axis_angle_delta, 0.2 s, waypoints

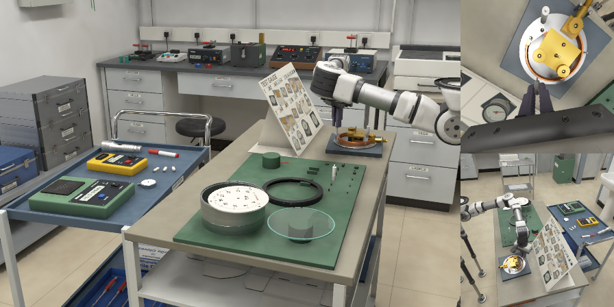R 614 -398 89, -1 0 -100, -75 66 1, 10. Base. Camera 341 1399 632, 34 -87 -35, -93 -36 -2

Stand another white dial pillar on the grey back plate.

position: 0.0 0.0 -1.5; rotation: 0.03 1.00 0.00 0.1; gripper: 0.0
base: 0.0 -0.1 0.0
